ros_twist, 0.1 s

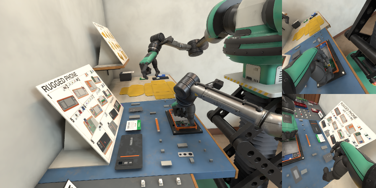R 407 -201 169, -11 11 -99, 74 67 0, 36, tips 15 12 112, 15 82 113, 7 44 74, -10 40 66, -22 39 59. L 278 31 27, -16 0 -99, 0 100 0, 3, tips 18 -33 106, 18 -59 108, 7 -44 69, -10 -41 61, -21 -40 55. Base. Camera 450 574 349, 3 -95 -32, -100 0 -8

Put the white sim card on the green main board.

right_twist: {linear: {x: 0.000, y: 0.000, z: 0.000}, angular: {x: 0.00, y: 0.00, z: 0.00}}
right_gripper: {position: 0.036}
right_thumb: {thumb_x: 0.000, thumb_y: 0.000, thumb_z: 0.000}
right_index: {index_x: 0.000, index_y: 0.000, index_z: 0.000}
right_middle: {middle_x: 0.000, middle_y: 0.000, middle_z: 0.000}
right_ring: {ring_x: 0.000, ring_y: 0.000, ring_z: 0.000}
right_little: {little_x: 0.000, little_y: 0.000, little_z: 0.000}
left_twist: {linear: {x: 0.001, y: 0.004, z: -0.026}, angular: {x: 0.00, y: -0.04, z: -0.04}}
left_gripper: {position: 0.000}
left_thumb: {thumb_x: 0.000, thumb_y: 0.000, thumb_z: 0.000}
left_index: {index_x: 0.000, index_y: 0.000, index_z: 0.000}
left_middle: {middle_x: 0.000, middle_y: 0.000, middle_z: 0.000}
left_ring: {ring_x: 0.000, ring_y: 0.000, ring_z: 0.000}
left_little: {little_x: 0.000, little_y: 0.000, little_z: 0.000}
cmd_vel: {linear: {x: 0.000, y: 0.000}, angular: {z: 0.00}}
